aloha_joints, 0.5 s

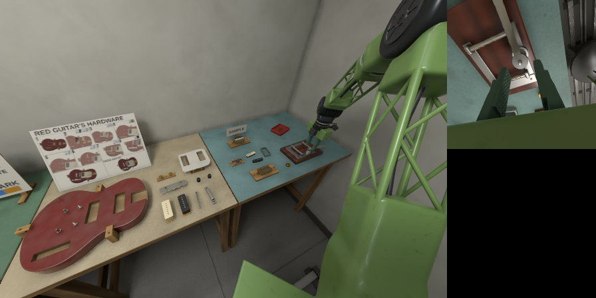R joints -4 33 104 0 42 -128, 822 47 87, 0 0 -100, -75 -67 0, 38. Torso joints 555. Base. Camera 17 229 635, 69 31 -65, 41 -91 0
[-0.062, 0.581, 1.820, 0.000, 0.737, -2.237, 0.37, 0.555, 0.000, 0.000, 0.000]

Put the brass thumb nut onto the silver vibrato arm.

[-0.161, 0.496, 1.984, -0.006, 0.664, -2.224, 0.37, 0.555, 0.000, 0.000, 0.000]
